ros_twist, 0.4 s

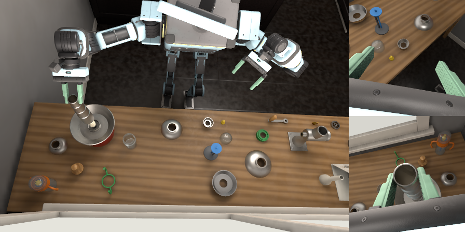R 590 -503 1209, 75 2 -66, 3 -100 0, 38. L 378 210 1084, 54 -53 -65, -78 -61 -14, 110. Base. Camera 943 -190 2013, -36 7 -93, -2 100 9

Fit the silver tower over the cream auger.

right_twist: {linear: {x: 0.000, y: 0.000, z: -0.138}, angular: {x: 0.00, y: 0.00, z: 0.00}}
right_gripper: {position: 0.024}
left_twist: {linear: {x: 0.000, y: 0.000, z: 0.000}, angular: {x: 0.00, y: 0.00, z: 0.00}}
left_gripper: {position: 0.110}
cmd_vel: {linear: {x: 0.000, y: 0.000}, angular: {z: 0.000}}
